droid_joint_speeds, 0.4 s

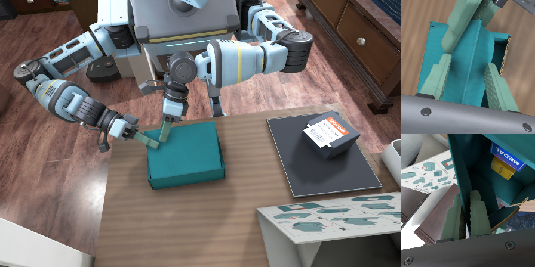R joints 110 65 -76 119 104 -28 -77, 549 -148 131, 43 81 -39, -65 -3 -76, 7. L joints 136 9 -87 97 -100 68 -1, 522 -118 144, 32 -42 -85, -94 -3 -34, 43. Torso joints 255. Base. Camera 965 -25 708, -60 2 -80, 13 99 -7

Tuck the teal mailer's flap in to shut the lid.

[-0.38, 0.13, -0.05, 0.21, -0.44, 0.69, -0.45, 0.99, -0.07, 0.01, -0.17, 0.25, -0.44, -0.08, 0.31, 0.59, 0.000, 0.000, 0.000, 0.000]
